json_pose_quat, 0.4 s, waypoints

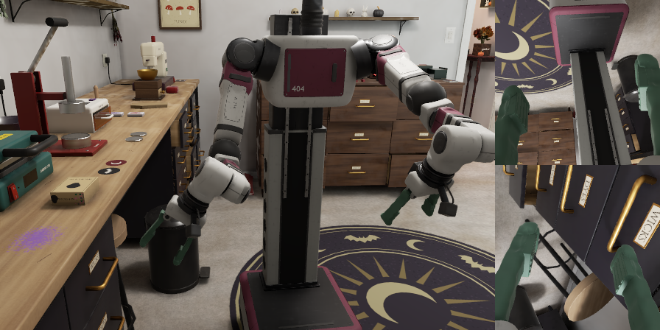R 445 -433 113, -5 -56 -83, -8 -83 56, 70. L 495 118 191, -45 -9 -89, 24 -97 -2, 100. Camera 1283 -346 578, -94 12 -31, 13 99 0
{"right": {"position": [0.445, -0.433, 0.113], "rotation": [0.292, 0.955, -0.046, -0.014], "gripper": 0.070}, "left": {"position": [0.495, 0.118, 0.191], "rotation": [0.018, 0.963, 0.122, -0.238], "gripper": 0.100}}

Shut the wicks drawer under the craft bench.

{"done": true}
